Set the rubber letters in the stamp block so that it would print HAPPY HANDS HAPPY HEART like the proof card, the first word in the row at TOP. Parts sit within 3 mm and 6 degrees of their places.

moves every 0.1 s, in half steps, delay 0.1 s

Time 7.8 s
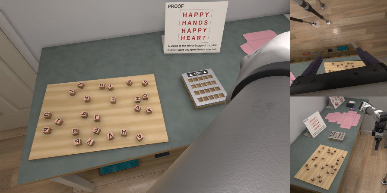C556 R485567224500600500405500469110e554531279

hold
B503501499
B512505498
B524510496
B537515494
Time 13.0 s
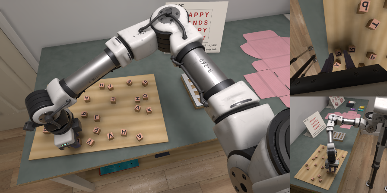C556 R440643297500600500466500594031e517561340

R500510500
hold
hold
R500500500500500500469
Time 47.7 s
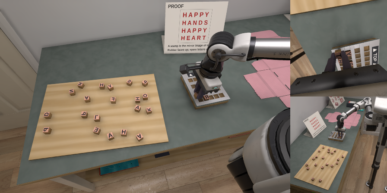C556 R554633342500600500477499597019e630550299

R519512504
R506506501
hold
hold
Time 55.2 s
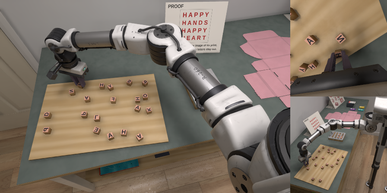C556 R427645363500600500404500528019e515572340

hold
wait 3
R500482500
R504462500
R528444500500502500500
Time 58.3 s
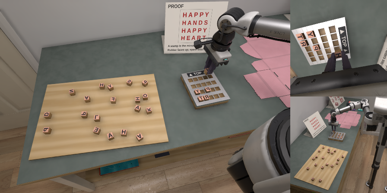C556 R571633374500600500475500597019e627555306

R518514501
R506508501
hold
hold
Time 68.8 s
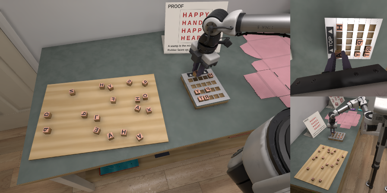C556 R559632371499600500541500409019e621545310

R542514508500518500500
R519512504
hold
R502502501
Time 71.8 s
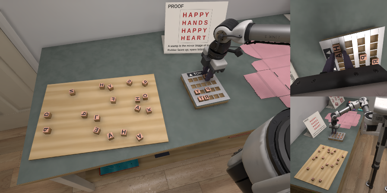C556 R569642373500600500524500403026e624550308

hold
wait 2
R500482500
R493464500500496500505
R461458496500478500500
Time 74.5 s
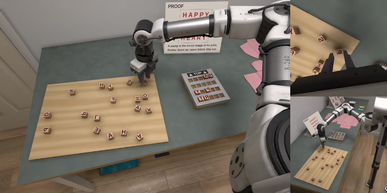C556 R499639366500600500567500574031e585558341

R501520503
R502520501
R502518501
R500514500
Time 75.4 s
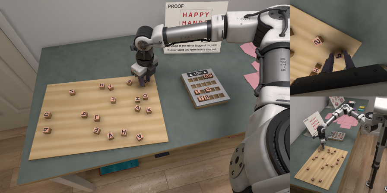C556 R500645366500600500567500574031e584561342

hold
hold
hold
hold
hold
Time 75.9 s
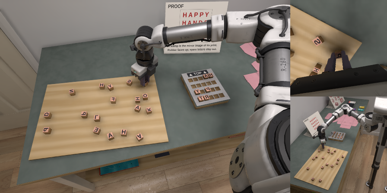C556 R500645366500600500567500574019e584561342

hold
R500482500
R504464500
R524446502500494500500
R548442505500484500500
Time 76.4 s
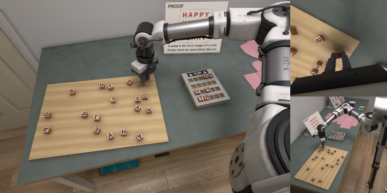C556 R501640366500600500567500574019e585559341

R582456506500470500500
R609478508500458500500e589496450
R622494508499450502500
R623500507500448500500
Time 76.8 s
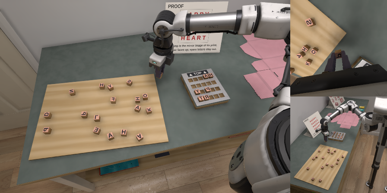C556 R519632368500600500548500588019e598555334

R623502507500448500500
R622500508500448500500
R620502509500448500500
R611504509501450498500
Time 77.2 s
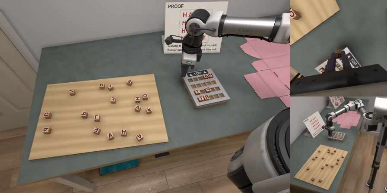C556 R545632370499600500512500599019e616556320

R591508506501452498500
R569510505501456498500
R540512502498470499500
R516512500498486499500
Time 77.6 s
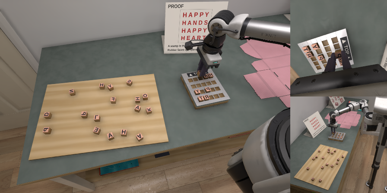C556 R562634371500600501479499598019e626557309

hold
R500502500
hold
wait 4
R500506500
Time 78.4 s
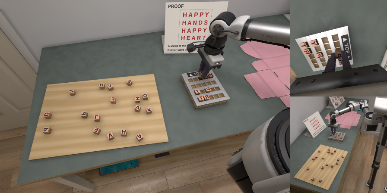C556 R563635371500600500476500597019e626558308

R499512502500498500500
R499514502
R500514500
R500514500
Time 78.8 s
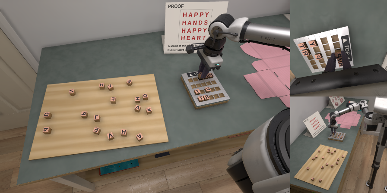C556 R563637371500600500475500597019e626559309

R500512500
R500512500
R500514500
R499514502
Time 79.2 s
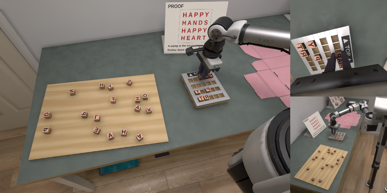C556 R563640371500600500475500597019e626560309

R500510500
R500506500501500498500
hold
hold
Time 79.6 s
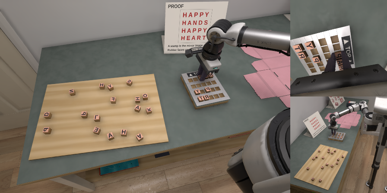C556 R563642371501600500475500597019e626561309

R500502500499500502510
R500502500499500502507
R500502500500500500500
hold
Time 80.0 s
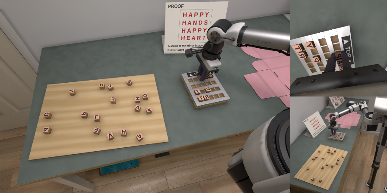C556 R563642371500600499475501597019e626561309

hold
hold
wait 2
R500482500
R494464499500502500505
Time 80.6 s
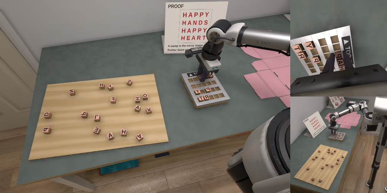C556 R563642371501600500475501597026e626561309

R468458488500506500500
R432466477500514500500
R404480465500528500500
R389490461500540500500
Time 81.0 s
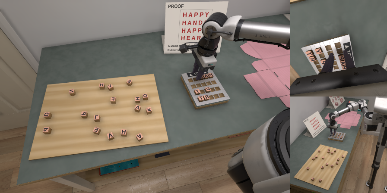C556 R554634368501600500483500598031e624557311

R383498458500548500500
R382500457498552499500
R382500457500554500500e431502564
R382500457500554500500
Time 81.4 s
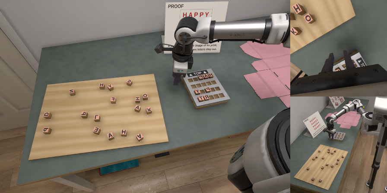C556 R530633359501600500517500599031e613554323

R383500458499554502500
R383500458499554502500
R383500458500554500500
R382500460500554500500
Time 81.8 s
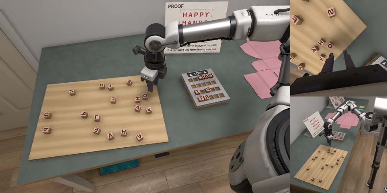C556 R505633350500600499553500585031e596555335

R382500460500554500500
R383500458500554500500
R382500457502554501500
R381500459502554501500
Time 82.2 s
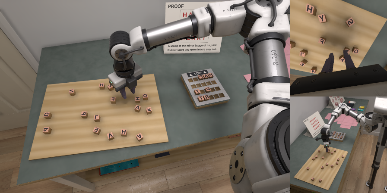C556 R481633341501600499581500558031e572554344

R382500460500554500500
R382500460500554500500
R387504460502552501500e385516496
R395508462502546501500e395520490
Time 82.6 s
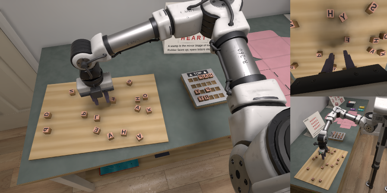C556 R456633332501600500597499523031e547555347

R416518470500534500500e413518487
R440524479499522502500
R468524488
R489516496502504501500
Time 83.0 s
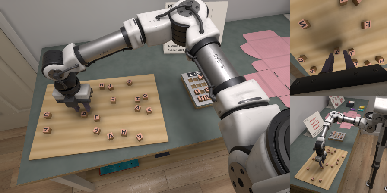C556 R440637326500600500600500501031e528559344

R497508501
hold
hold
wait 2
R501508498
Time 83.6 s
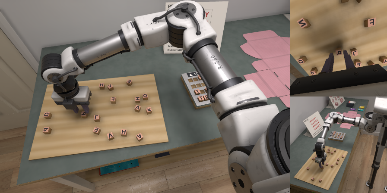C556 R439639325500600500600500500031e526560344

R501516498
R501522498
R500520500
R501518498
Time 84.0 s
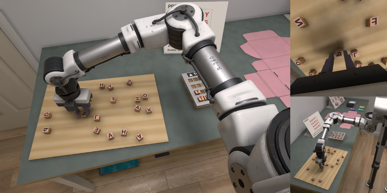C556 R439642325500600500600500500031e526561344

R501514498
R500508500
R500504500
R500502500
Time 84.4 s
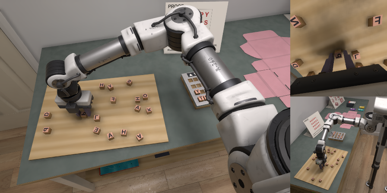C556 R439645325500600500600500500031e526563344

R500502500500498500469
hold
hold
hold
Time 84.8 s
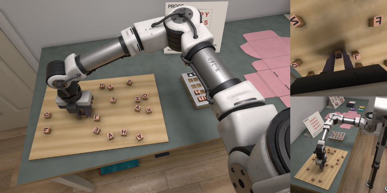C556 R439645325500600500600500501020e526563344

hold
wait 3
R500482500
R503464502
R523446509500496500500
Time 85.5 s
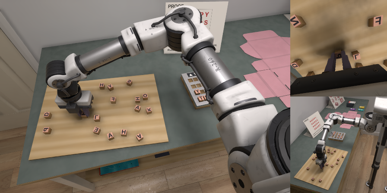C556 R439644325500600500600500501019e526562344

R547442515498490499500
R578456529500476500500
R601480538500464500500
R614494543498454499500
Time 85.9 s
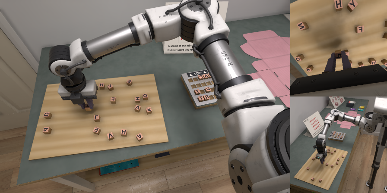C556 R448633328500600501600500510019e536556346

R615498541498448499500
R615500541500446500500
R613500540500446500500
R615500541500446500500
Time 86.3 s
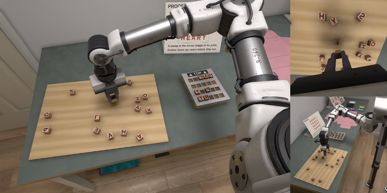C556 R472632338500600500590500544019e561554346

R614500543500446500500
R614500543500446500500
R613500540500446500500
R615502541501446498500e600508451
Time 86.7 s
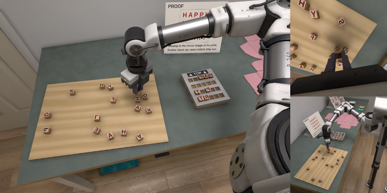C556 R496632347499600500566500575019e585554340

R614502543501446498500
R614500543500446500500
R614500543500446500500
R612500542500444500500
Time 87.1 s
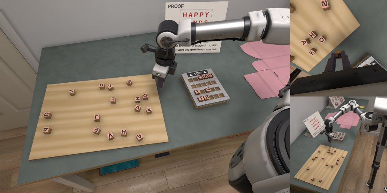C556 R520633356500600500533500594019e605555329

R612500542500446500500
R609502540501448498500
R602504539501452498500
R584508530500464500500
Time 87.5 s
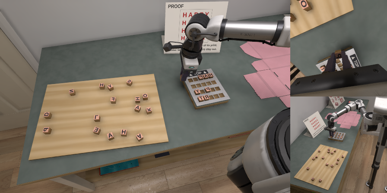C556 R543633365499600500495500600019e619556317

R563512523500476500500
R536512514
R515510506
R503506502
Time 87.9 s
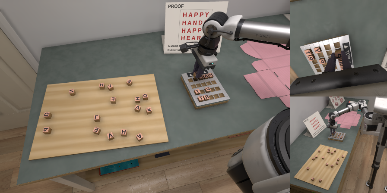C556 R557635370500600500476500597019e624558311

hold
hold
R500500500
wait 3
R499506497500498500500
R499512497499498497500
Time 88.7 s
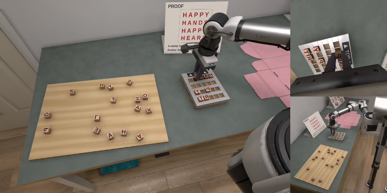C556 R558636370500600500476500597019e624558311

R499514497
R500514500
R500512500
R500512500
